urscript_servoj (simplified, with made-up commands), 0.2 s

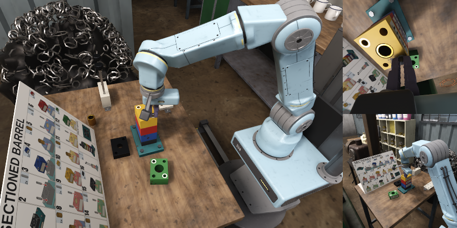R joints -4 25 -23 93 -11 75 64, 557 -107 163, 1 -1 -100, -96 28 -1, 6. Torso joints 398. Base. Camera 702 363 667, -29 -64 -72, -93 35 7
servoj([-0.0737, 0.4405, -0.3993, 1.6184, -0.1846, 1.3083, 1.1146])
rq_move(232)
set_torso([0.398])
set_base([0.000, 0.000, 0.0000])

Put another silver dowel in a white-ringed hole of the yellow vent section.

rq_move(179)
